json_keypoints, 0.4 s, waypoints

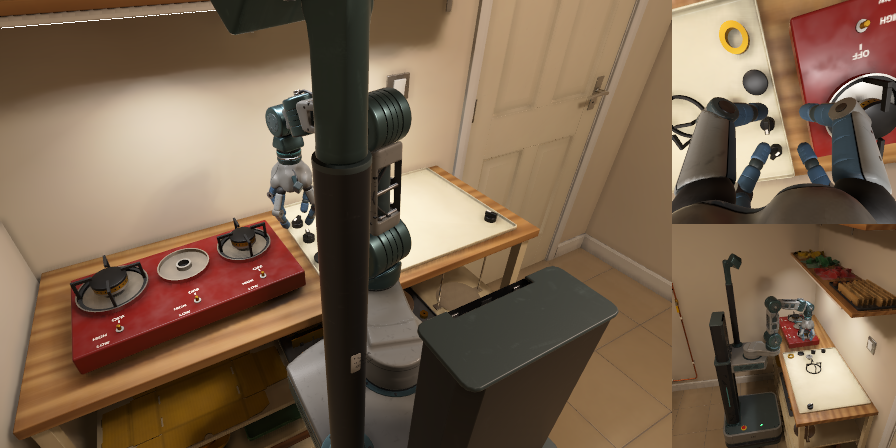R 501 22 135, 0 0 -100, 83 56 0, 64, tips 0 -42 158, 41 0 157, 0 41 158, -41 0 157. Base. Camera -341 304 711, 74 -35 -57, -45 -89 -3
{"arm": {"points": [500.8, 22.0, 255.3, 466.2, -1.0, 135.2, 535.7, 45.6, 135.4], "thumb": [0.0, -41.5, 157.6], "index": [40.6, 0.0, 157.4], "middle": [0.0, 41.2, 157.6], "ring": [-40.9, 0.0, 157.3]}, "base": [0.0, 0.0, 0.000]}

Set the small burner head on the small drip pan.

{"arm": {"points": [493.2, -97.7, 197.2, 458.3, -121.4, 77.2, 528.4, -74.5, 77.1], "thumb": [0.0, -41.6, 157.2], "index": [41.0, 0.0, 157.2], "middle": [0.0, 41.6, 157.3], "ring": [-41.3, 0.0, 157.0]}}
